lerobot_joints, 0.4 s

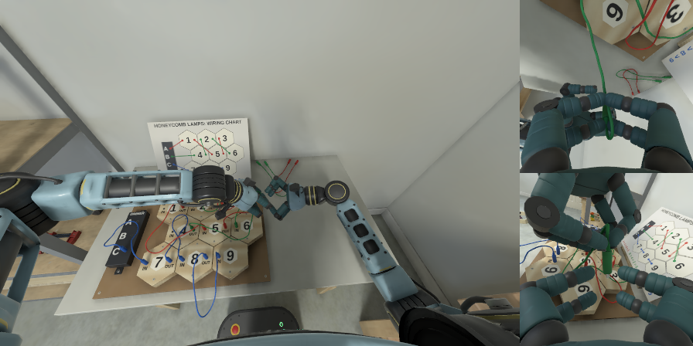R joints 3 22 -12 107 86 -68 7, 449 -49 186, 20 93 -31, 95 -12 28, 24, tips 18 -20 109, 19 20 109, -19 20 109, -19 -20 109. L joints 83 36 -97 120 -122 52 125, 436 -31 210, 33 -50 -80, 85 52 3, 0, tips 19 4 110, 19 -6 111, -19 -8 109, -19 9 109. Torso joints 773. Base. Head -5 48. Camera 132 -7 672, 67 -6 -74, -9 -100 0
{"right_j1.pos": 3.0, "right_j2.pos": 21.6, "right_j3.pos": -11.5, "right_j4.pos": 106.6, "right_j5.pos": 86.2, "right_j6.pos": -67.9, "right_j7.pos": 7.0, "right_grip.pos": 22, "right_thumb_x.pos": 18.5, "right_thumb_y.pos": -20.3, "right_thumb_z.pos": 109.3, "right_index_x.pos": 18.6, "right_index_y.pos": 20.3, "right_index_z.pos": 108.9, "right_middle_x.pos": -18.6, "right_middle_y.pos": 19.9, "right_middle_z.pos": 108.9, "right_ring_x.pos": -18.6, "right_ring_y.pos": -19.9, "right_ring_z.pos": 109.0, "left_j1.pos": 83.2, "left_j2.pos": 36.4, "left_j3.pos": -97.4, "left_j4.pos": 120.4, "left_j5.pos": -122.4, "left_j6.pos": 51.7, "left_j7.pos": 124.8, "left_grip.pos": 0, "left_thumb_x.pos": 18.6, "left_thumb_y.pos": 4.4, "left_thumb_z.pos": 109.9, "left_index_x.pos": 18.6, "left_index_y.pos": -6.1, "left_index_z.pos": 110.7, "left_middle_x.pos": -18.6, "left_middle_y.pos": -8.4, "left_middle_z.pos": 108.8, "left_ring_x.pos": -18.6, "left_ring_y.pos": 8.7, "left_ring_z.pos": 108.6, "t1.pos": 773.2, "forward.pos": 0.0, "left.pos": 0.0, "turn_left.pos": 0.0, "pan.pos": -5.0, "tilt.pos": 48.0}

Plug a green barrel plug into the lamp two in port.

{"right_j1.pos": 10.2, "right_j2.pos": 30.6, "right_j3.pos": -10.0, "right_j4.pos": 105.7, "right_j5.pos": 85.0, "right_j6.pos": -76.0, "right_j7.pos": 1.2, "right_grip.pos": 22, "right_thumb_x.pos": 18.5, "right_thumb_y.pos": -20.3, "right_thumb_z.pos": 109.4, "right_index_x.pos": 18.6, "right_index_y.pos": 20.2, "right_index_z.pos": 108.9, "right_middle_x.pos": -18.6, "right_middle_y.pos": 19.2, "right_middle_z.pos": 108.6, "right_ring_x.pos": -18.6, "right_ring_y.pos": -19.2, "right_ring_z.pos": 108.7, "left_j1.pos": 87.1, "left_j2.pos": 49.2, "left_j3.pos": -97.5, "left_j4.pos": 119.5, "left_j5.pos": -107.3, "left_j6.pos": 55.6, "left_j7.pos": 116.0, "left_grip.pos": 0, "left_thumb_x.pos": 18.6, "left_thumb_y.pos": -1.3, "left_thumb_z.pos": 105.4, "left_index_x.pos": 18.6, "left_index_y.pos": 3.3, "left_index_z.pos": 103.2, "left_middle_x.pos": -18.6, "left_middle_y.pos": -1.6, "left_middle_z.pos": 104.1, "left_ring_x.pos": -18.6, "left_ring_y.pos": 2.0, "left_ring_z.pos": 104.0, "t1.pos": 774.0, "forward.pos": -0.1, "left.pos": 0.0, "turn_left.pos": 0.0, "pan.pos": -5.0, "tilt.pos": 47.9}
